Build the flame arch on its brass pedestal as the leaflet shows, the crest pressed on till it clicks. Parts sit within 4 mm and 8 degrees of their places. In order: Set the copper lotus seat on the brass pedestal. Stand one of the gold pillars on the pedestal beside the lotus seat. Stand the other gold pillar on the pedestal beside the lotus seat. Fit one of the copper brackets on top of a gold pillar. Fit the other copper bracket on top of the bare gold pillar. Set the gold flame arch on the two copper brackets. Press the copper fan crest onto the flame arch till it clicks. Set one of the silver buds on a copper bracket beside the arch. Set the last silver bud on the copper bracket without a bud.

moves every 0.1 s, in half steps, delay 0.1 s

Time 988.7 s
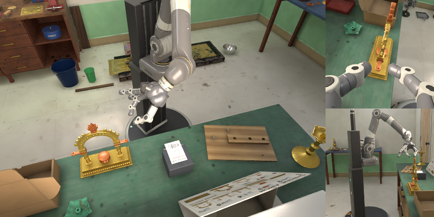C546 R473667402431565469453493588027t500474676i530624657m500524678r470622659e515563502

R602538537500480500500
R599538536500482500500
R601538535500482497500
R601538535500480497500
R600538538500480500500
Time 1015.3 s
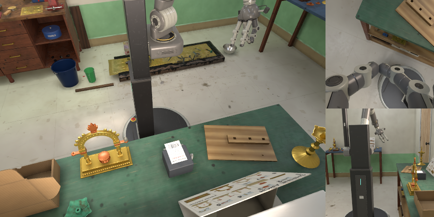C546 R615646520519592466420494440000t500487676i530611668m500507678r470610668e520531532

B451500500
B444500500
B439500500
B436500500
B435500501
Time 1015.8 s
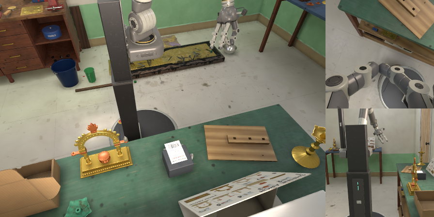C546 R586645513519592466420494440000t500487676i530611668m500507678r470610668e493530526

B437500501
B440500501
B445500500
B452500500
B462500500
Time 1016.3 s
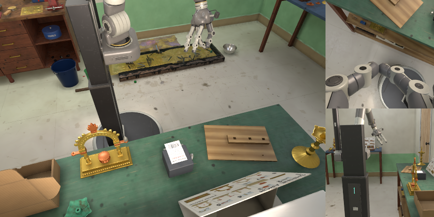C546 R553645506519592466420494440000t500487676i530611668m500507678r470610668e459530519

B472500500
B482500500
hold
B499500495
B500500486
